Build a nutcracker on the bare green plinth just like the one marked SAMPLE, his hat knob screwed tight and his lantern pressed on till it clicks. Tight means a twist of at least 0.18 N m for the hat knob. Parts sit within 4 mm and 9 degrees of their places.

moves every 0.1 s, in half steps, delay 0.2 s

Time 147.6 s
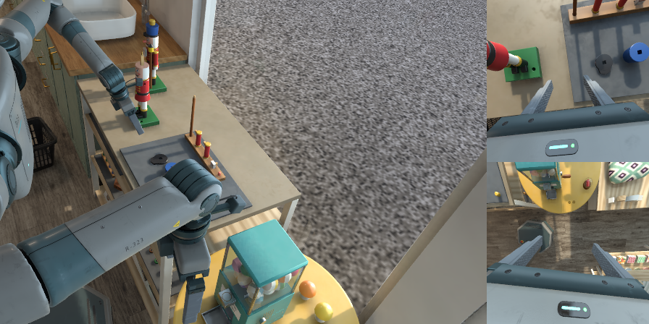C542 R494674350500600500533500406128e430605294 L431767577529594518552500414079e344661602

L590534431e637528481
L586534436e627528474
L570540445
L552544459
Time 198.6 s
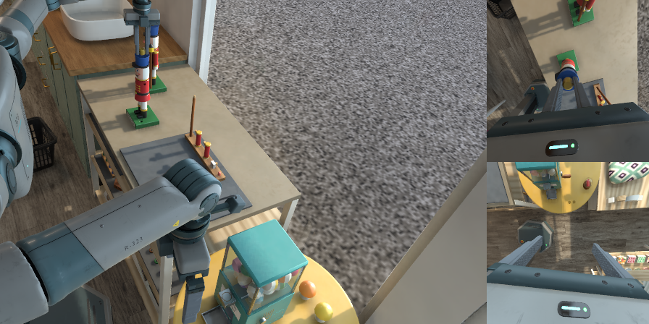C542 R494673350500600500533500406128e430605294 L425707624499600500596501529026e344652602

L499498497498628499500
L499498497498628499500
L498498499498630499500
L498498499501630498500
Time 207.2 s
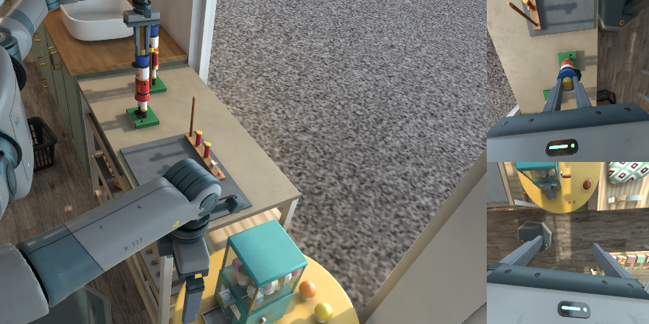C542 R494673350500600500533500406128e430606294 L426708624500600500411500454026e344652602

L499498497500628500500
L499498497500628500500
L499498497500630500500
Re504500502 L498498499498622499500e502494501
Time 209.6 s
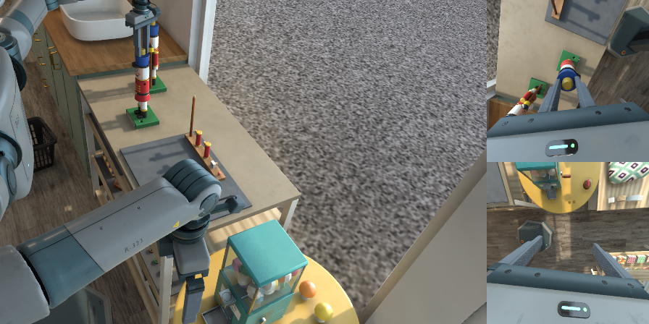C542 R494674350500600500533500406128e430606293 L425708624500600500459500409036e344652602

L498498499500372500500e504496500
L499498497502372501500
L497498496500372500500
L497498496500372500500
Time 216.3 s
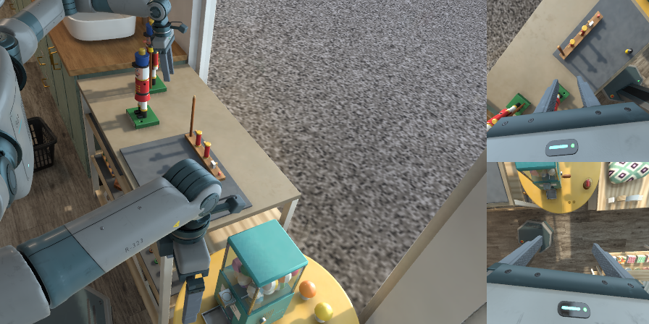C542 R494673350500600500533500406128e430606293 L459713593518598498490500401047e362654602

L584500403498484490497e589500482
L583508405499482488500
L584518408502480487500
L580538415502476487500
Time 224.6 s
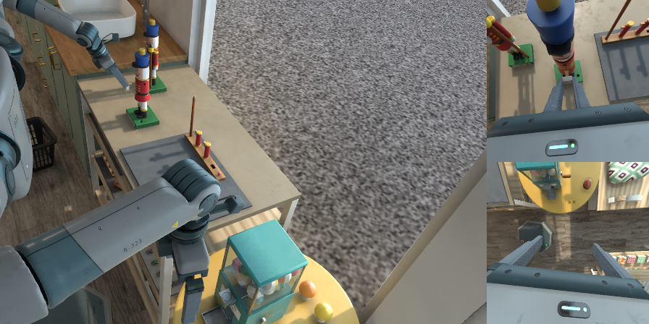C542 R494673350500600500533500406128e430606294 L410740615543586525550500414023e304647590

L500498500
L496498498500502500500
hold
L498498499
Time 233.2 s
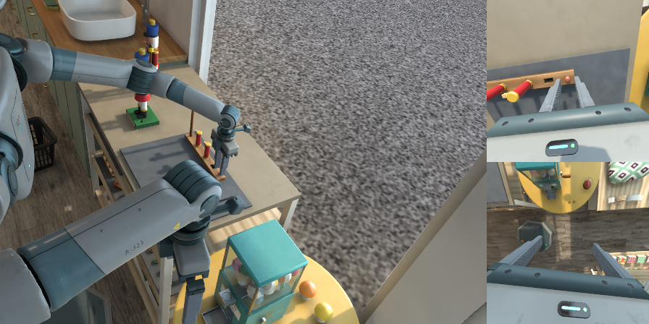C542 R494674350500600500533500406128e430606293 L517778540500600500552500414034e435690555

L499518502
L499526502
L498524504
L498516504
hold
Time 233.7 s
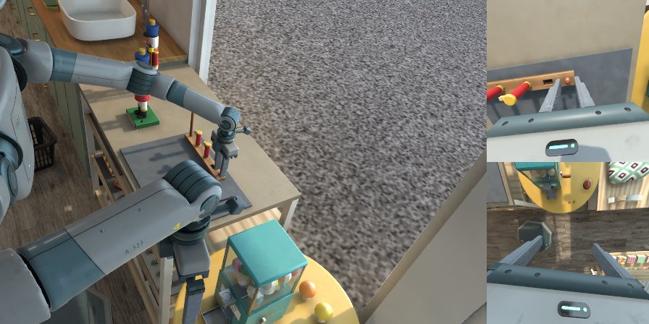C542 R494674350500600500533500406128e430606293 L517781540500600500552500414034e436692553

hold
L497498501500500500466
hold
hold
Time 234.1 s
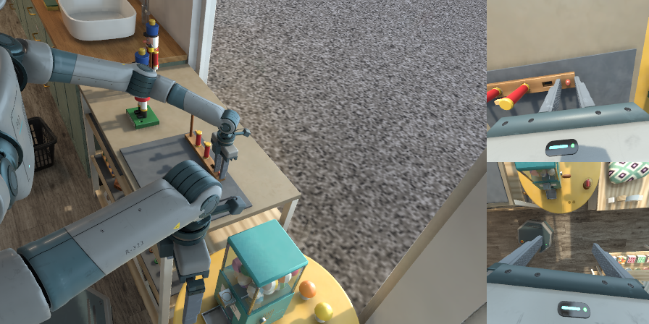C542 R494674350500600500533500406128e430606293 L518783540500600500552500414034e436693552

hold
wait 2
L497490501
L497484501
L497474501e502480505
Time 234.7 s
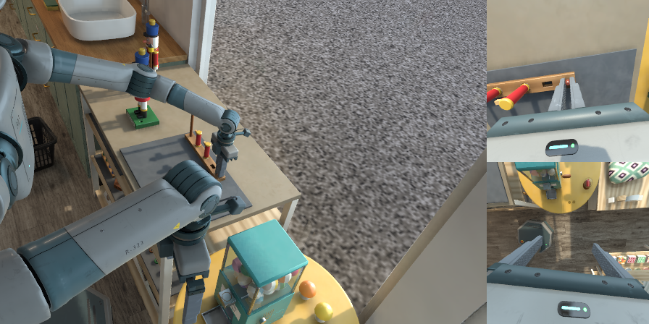C542 R494674350500600500533500406128e430606293 L518783540500600500552500414011e436693552

L496470503e501478507
L496466503
L491466504501500498500
L480458513504500493500
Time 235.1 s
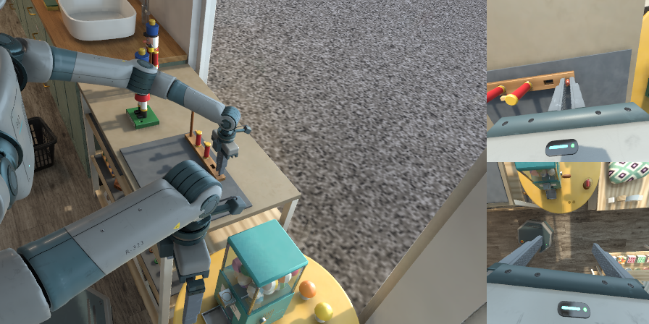C542 R494674350500600500533500406128e430606293 L518779540500600500552500414011e436690554

L463450524506500487500
L439448541510500480500
L422450553515500474500
L410450560517500470500
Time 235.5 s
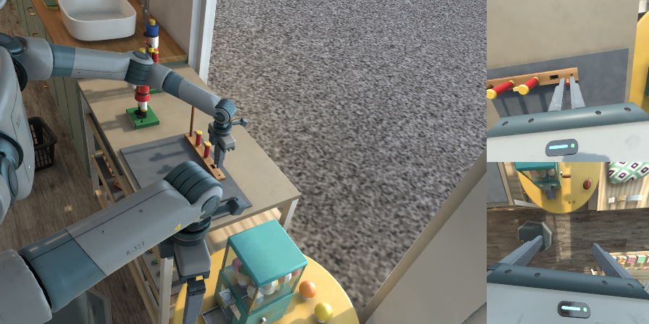C542 R494674349500600500533501406128e430606293 L515773542504600503552500414011e431687562

L404448562518500469500
L403448564519502467500
L405450565520502465500e369478578
L405454569520500465500e366478567
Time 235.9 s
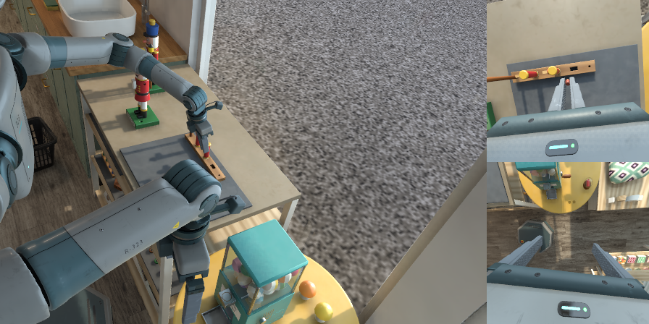C542 R494674350500600500533500406128e430606293 L498762554524596515552500414011e411683582

L403456570520500465500
L402456572521500466500
L403456573522500464500
L403458573522500464500
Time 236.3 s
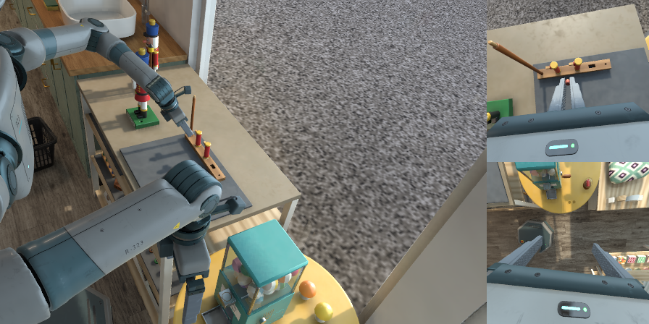C542 R494674350500600500533500406128e430606293 L481754566545585527551500414011e385679595

L403460573521500463500
L403460574521500463500
L401460573521502462500
L399460573523502462500
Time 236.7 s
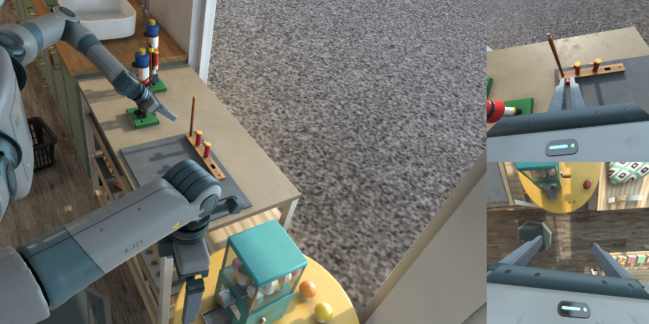C542 R494674350500600500533500406128e430606293 L463746579562569537551500414011e358676600

L398460570522502464500
L399460568522500464500
L399460568521500463500
L397462567521500463500
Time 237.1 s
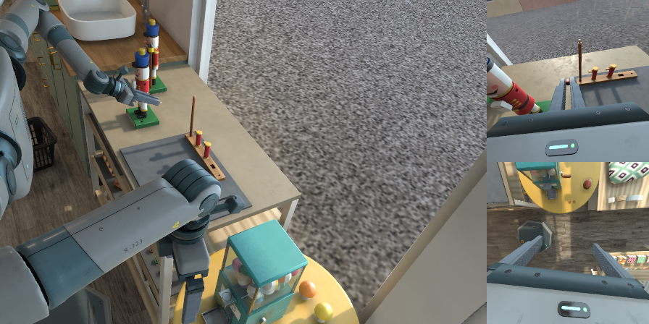C542 R494673350500600500533500406128e430606293 L447740591575550544551500414011e333667600

L395462566522502464500
L397464563521502466500
L401466560520500465500
L419468556518500469500
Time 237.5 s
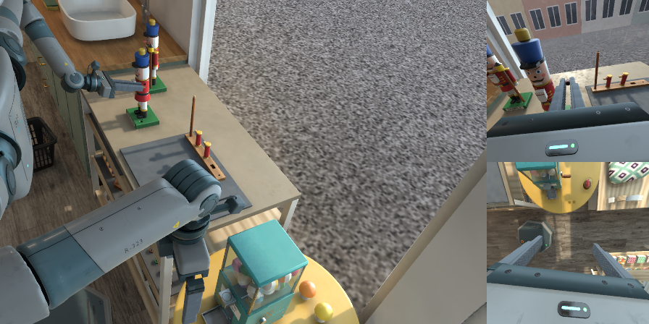C542 R494674350500600500533500406128e430606293 L426733605584523549551500414011e319656597

Re502500501 L442474549515500474500e488502496
L474482538510500485500
L500488527504500491500
L509494513
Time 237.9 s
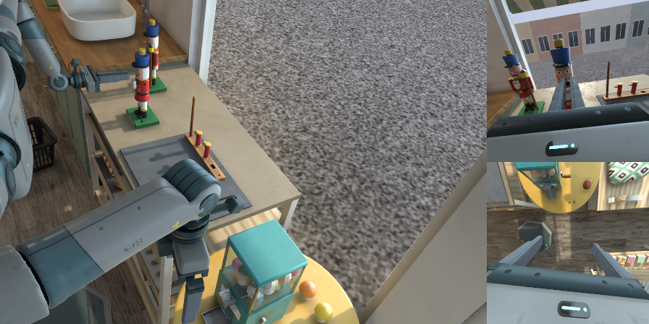C542 R494673350500600500533500406128e430606294 L413728615587503550550500413011e315652596

hold
L500498500
hold
hold
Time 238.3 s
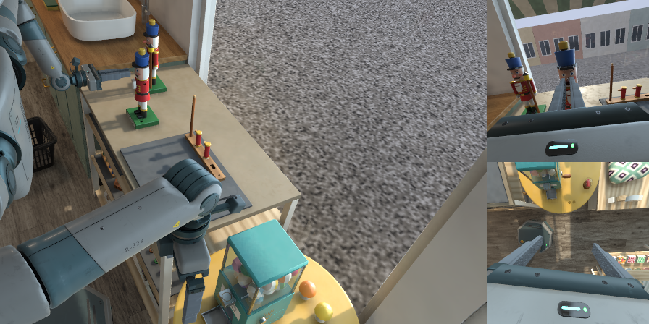C542 R494674350500600500533500406128e430606294 L414727618587500550550500413011e315653596

hold
hold
L499500497
hold
hold
L499498497
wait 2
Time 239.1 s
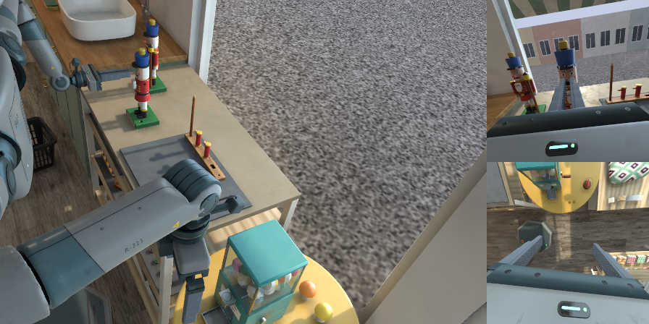C542 R494674350500600500533500406128e430606293 L414728618587500550550500413011e315653596

hold
L500498500500498500500
L503498499
L506496501
L509496504
L510498507
L510498507
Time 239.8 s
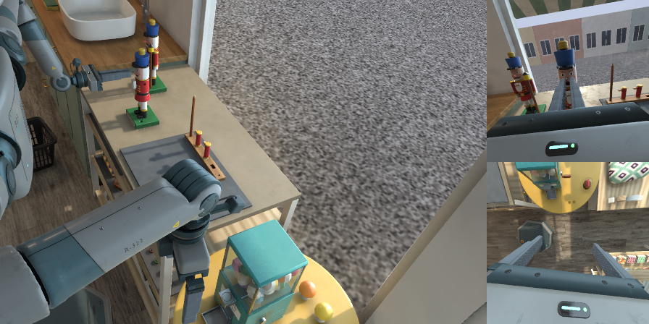C542 R494673350500600500533500406128e430606293 L414728618586501551551500414011e316654596

L509498504
L509498504
L511498505
L510498507
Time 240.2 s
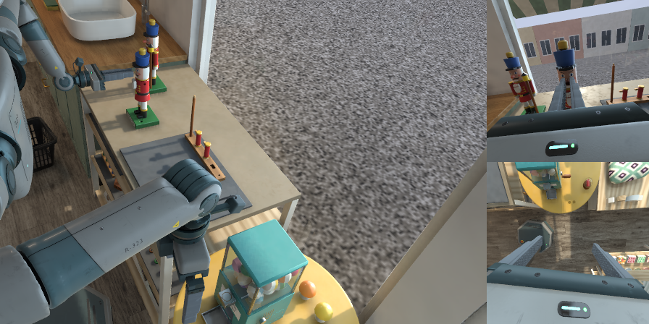C542 R494674350500600500533500406128e430606293 L417727619586501551551500414011e316654596

L509498504
L504498502
hold
hold
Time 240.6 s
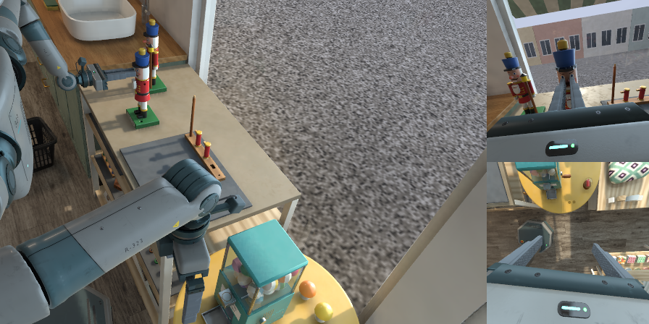C542 R494674350500600500533500406128e430606293 L419727620586501551551500414011e317655596

L498498499500500500521
hold
hold
hold
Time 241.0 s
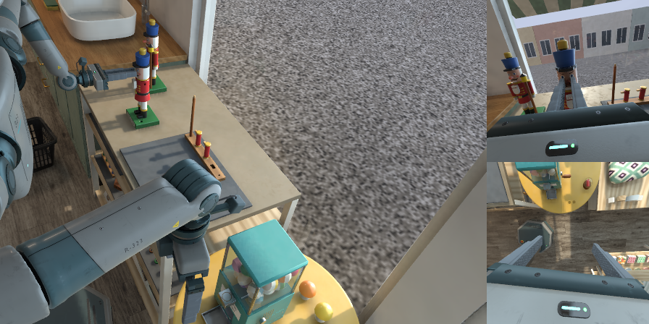C542 R494673350500600500533500406128e430606293 L419727621586501551551500414015e317655596

L496498498
L490498493
L480500486500498500500
L473502473498494504500
L470506461496486509500
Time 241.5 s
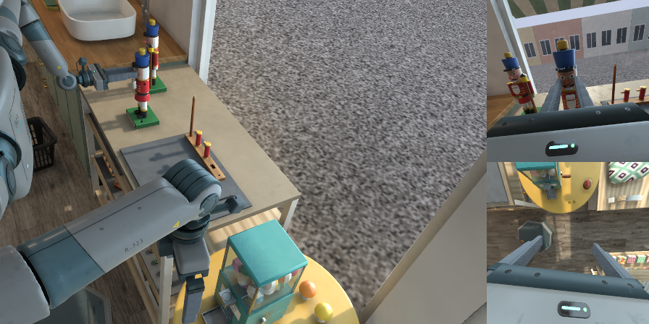C542 R494674350500600500533500406128e430606293 L419727620586501551551500414032e317655596

L493510456491478513500
L519516458487470516503
L538520459485468517500
L545522460482466518500
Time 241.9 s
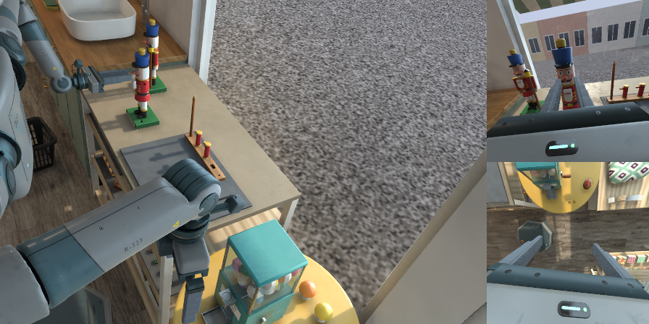C542 R494673350500600500533500406128e430606293 L415728616583505555556500417032e316654596

L546522461481466520500
L548524461479464519500
L549526460479464519500
L554526460479464516503
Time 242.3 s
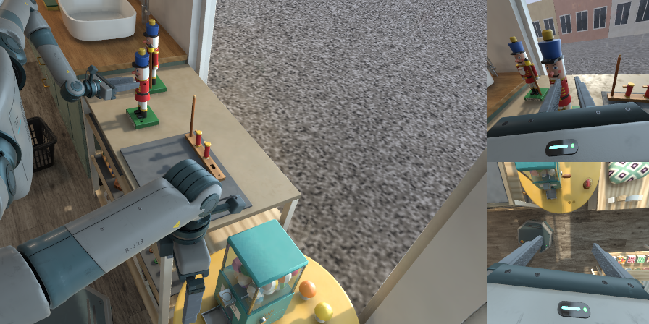C542 R494674350500600500533500406128e431606294 L423733608567521571573499432035e326664599

L558526460478466513500
L562528461476466513504
L565530463476464513500
L568530462477464511500e637554477
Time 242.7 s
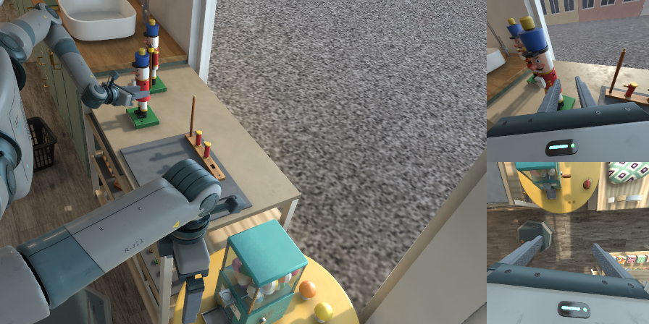C542 R494674350500600500533500406128e430606293 L433738601547538580587500450038e345678600

L571530461476464508500
L572530460474464507503
L573530461472466506500
L573528461473466505500
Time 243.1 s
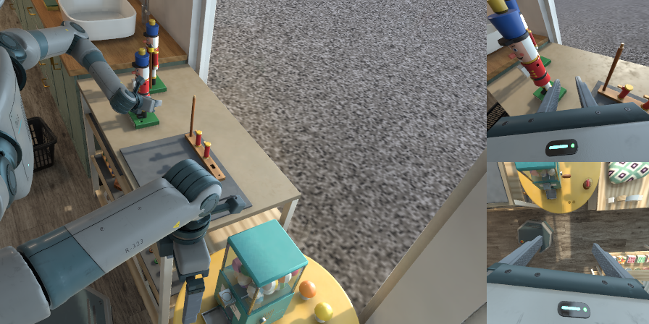C542 R494674350500600500533500406128e430606293 L445743594525552581596500470039e369688596

L573526461474466503500e606524452
L575524457475464501500e606512452
L578520456473466500500e602500452
L578520456472466497503e599488453
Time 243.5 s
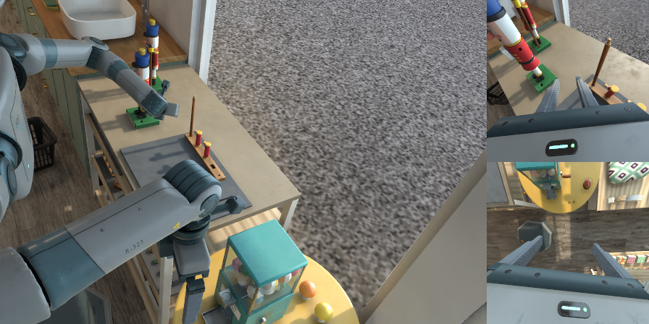C542 R494674350500600500533500406128e430606293 L459749587505566575600500492042e389695588

L580516457473466496500e597474454
L581512458474466494500e594464455
L584508457474466494500e589464451
L584506457473466491500e583476445
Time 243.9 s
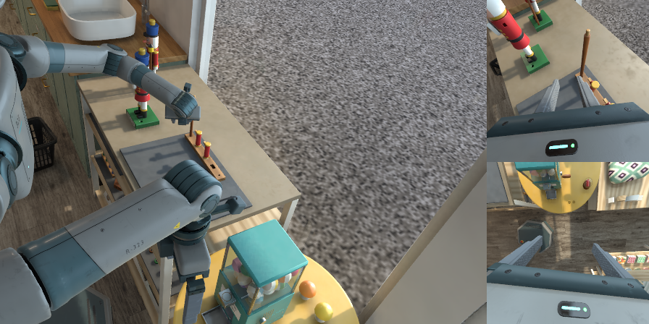C542 R494674350500600500533500406128e430606293 L474753579490577563599500515045e407693580

L585504455474466489500e575488439
L585506455475466488500
L575516461479470488500
L560528470483478489500
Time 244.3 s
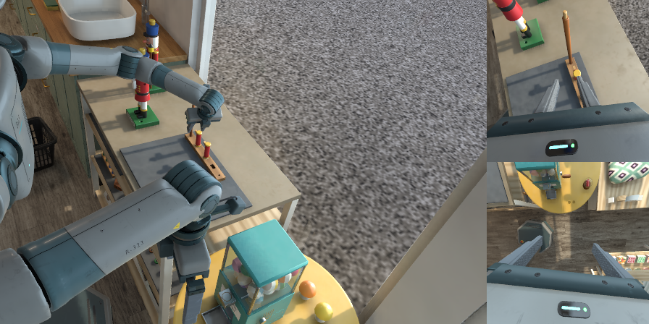C542 R494674350500600500533500406128e430607293 L490755571481587546593501537045e423689570

L536534482490486493500
L514532494
L502520501
hold
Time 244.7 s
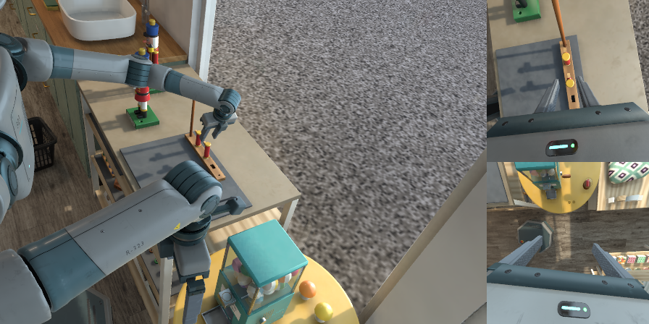C542 R494674349500600500533500406128e430607293 L502759565479592532586501551045e432689560

hold
hold
hold
hold
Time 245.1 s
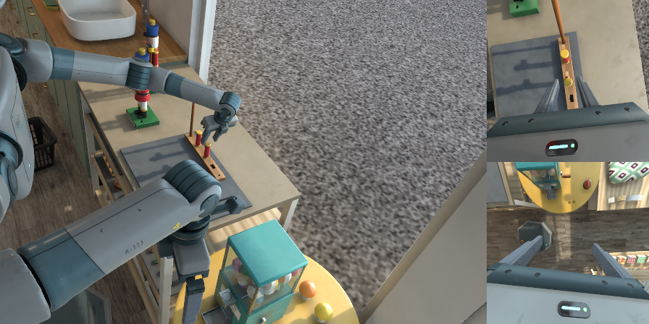C542 R494674350500600500533500406128e430607293 L503762565480593532585500552045e432691559

hold
L496498503
hold
L496498503
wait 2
L497508501
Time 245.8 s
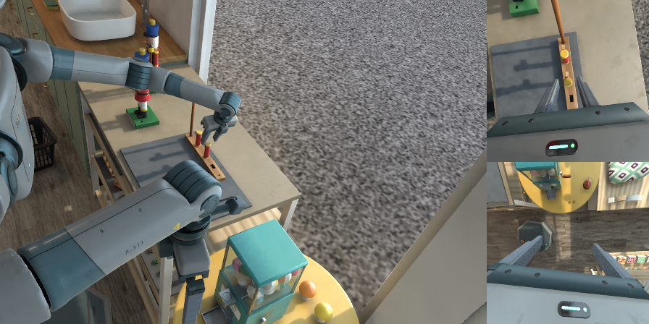C542 R494674350500600500533500406128e430607293 L503762565480593532586500552045e432691559

L497520501
L496536500
L495542502
L495540502
L497530501
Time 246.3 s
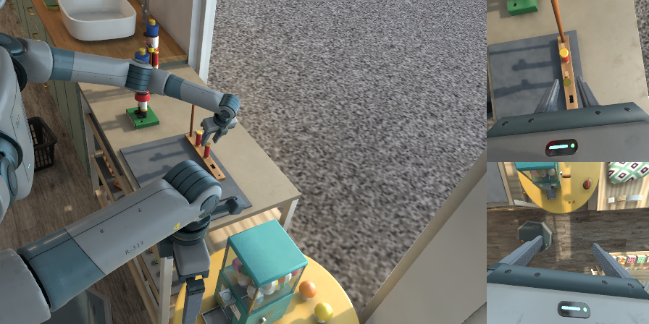C542 R494674350500600500533500406128e430607293 L503764565480593532585500552045e432692558

L497518501
hold
L497500501
L496498500500500500460
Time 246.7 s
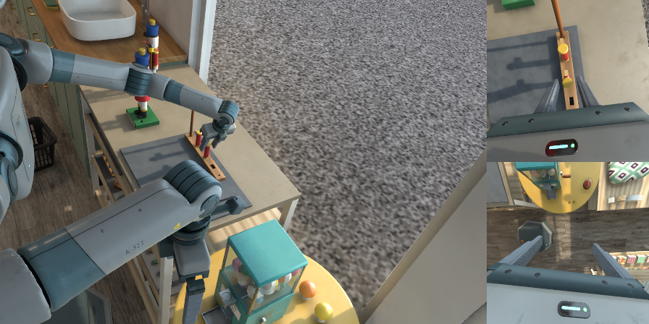C542 R494674350500600500533500406128e430607293 L502771565480593532585500552045e432695556

L496498500500500500460
L497498501500500500460
L497498501501500498476
hold
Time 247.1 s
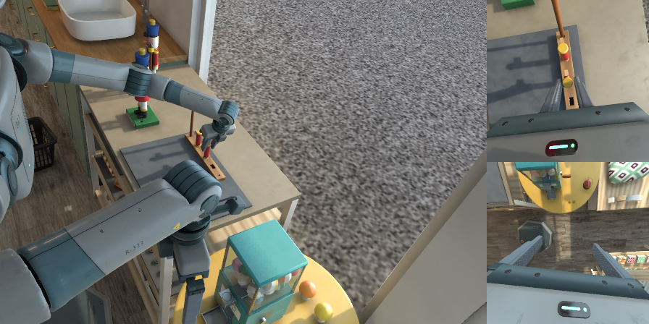C542 R494674350500600500533500406128e430607293 L502772565480593532586500552024e432695556

hold
hold
hold
hold
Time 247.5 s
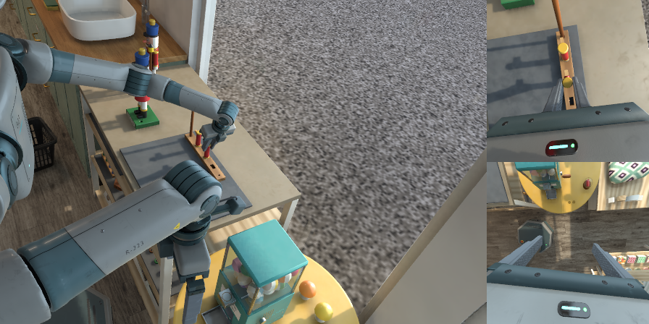C542 R494674350500600500533500406128e430607293 L502772565481593533586500552024e432695556

L497492501
L497484501
L497474501
L497470501
L496468500e505480507
L492468503
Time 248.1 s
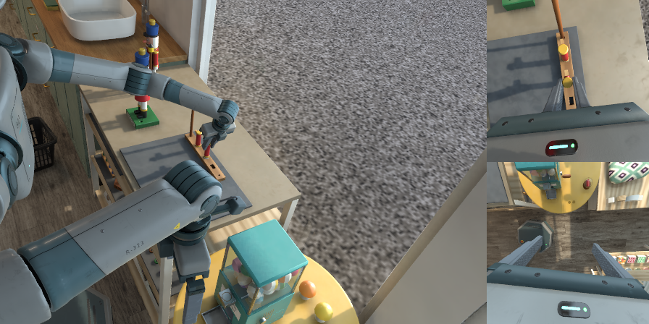C542 R494674350500600500533500406128e430607293 L502770565481593533586499552024e432695557

L478462513
L461458525497500501500
L433460540
L413464553
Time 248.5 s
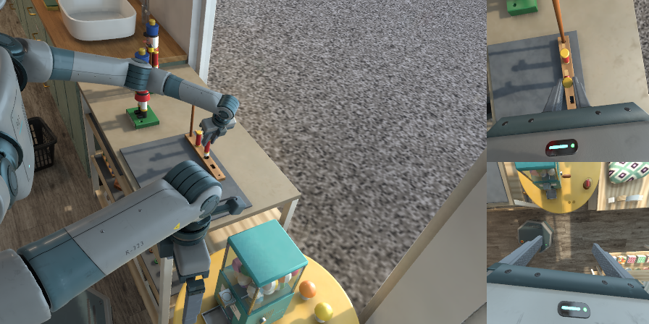C542 R494674350500600500533500406128e430607293 L502765565481592533586499552024e431692560

L400468562
L394468565500500500500
L392468565e405482573
L392468565e405476569
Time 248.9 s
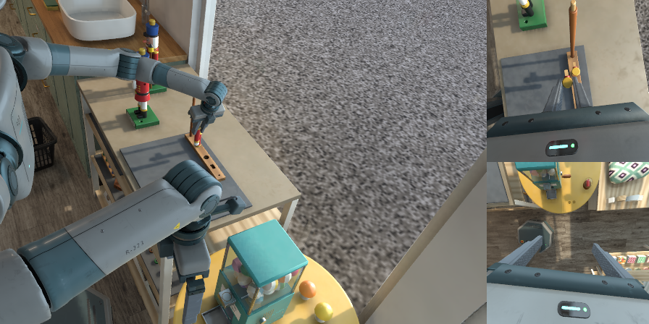C542 R494674350500600500533500406128e430607293 L488757574481593532586499551024e418690574

L394468565501500503500
L392470565
L394468565
L394468565499500502500
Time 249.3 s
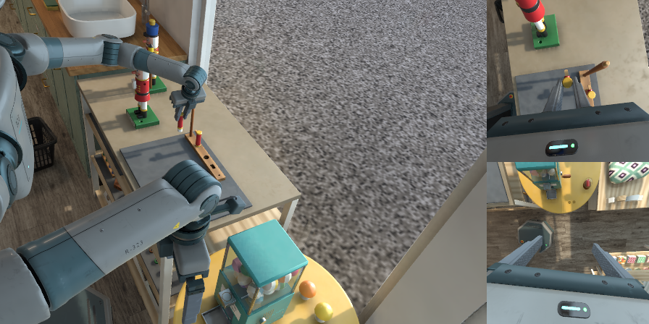C542 R494674350500600500533500406128e430607293 L469751586482593533586499551024e399687587

L394468565
L395470564
L408474559
L426480555500500500500e425462521
